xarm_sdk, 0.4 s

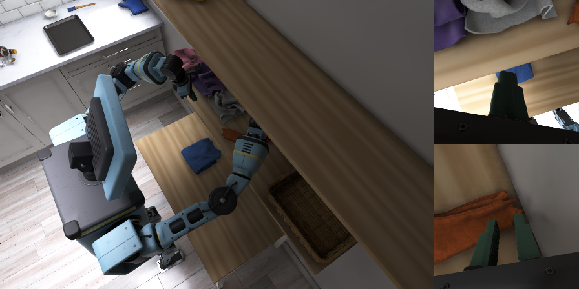R 705 -110 1224, 56 17 -81, 83 -19 53, 20. L 491 191 1256, 30 -16 -94, -49 -87 -1, 0. Base. Camera 158 -553 2236, 26 43 -87, 85 -53 -1
right.set_servo_cartesian([705.1, -109.6, 1224.1, 147.1, -14.5, 86.2])
right.set_gripper_position(158)
left.set_servo_cartesian([491.5, 191.3, 1255.7, -179.5, -19.6, -29.7])
left.set_gripper_position(0)
base.move(0.0, 0.0, 0.0)

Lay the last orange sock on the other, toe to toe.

right.set_servo_cartesian([666.8, -88.4, 1242.3, 152.5, -16.7, 76.1])
right.set_gripper_position(216)
left.set_servo_cartesian([491.7, 191.6, 1255.5, -179.5, -19.6, -29.6])
left.set_gripper_position(3)
base.move(-0.1, -0.1, 0.0)
